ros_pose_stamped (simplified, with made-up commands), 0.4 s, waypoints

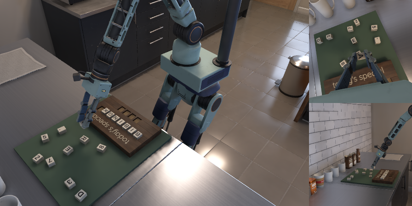R 593 18 106, 51 2 -86, 5 -100 0, 29. Base. Camera 842 745 806, -49 -59 -65, -77 63 1
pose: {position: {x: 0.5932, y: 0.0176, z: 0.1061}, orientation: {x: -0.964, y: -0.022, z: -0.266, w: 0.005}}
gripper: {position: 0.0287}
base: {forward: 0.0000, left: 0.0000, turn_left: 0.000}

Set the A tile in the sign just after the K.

pose: {position: {x: 0.5581, y: -0.0096, z: 0.1075}, orientation: {x: -0.935, y: -0.235, z: -0.259, w: 0.064}}
gripper: {position: 0.0209}
base: {forward: 0.0001, left: 0.0000, turn_left: 0.000}
